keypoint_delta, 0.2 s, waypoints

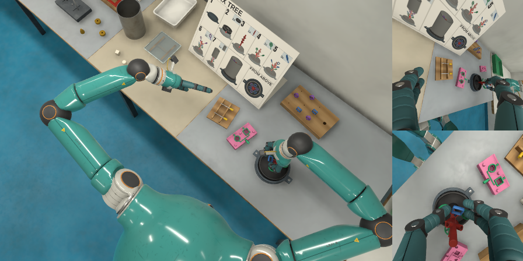R 260 1123 273, -15 99 6, -12 -7 99, 23, tips 0 -21 146, 12 18 146, -12 20 147. L -10 1037 516, 78 62 3, 56 -69 -46, 126, tips 0 73 146, 12 -71 147, -12 -72 147. Base. Camera 1236, -1 95 32, 100 1 0

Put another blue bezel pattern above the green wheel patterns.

R499498500501500496499500505t500500500i500501500m500500500 L500500500500500500500500500t500500500i500500500m500500500 B499500500
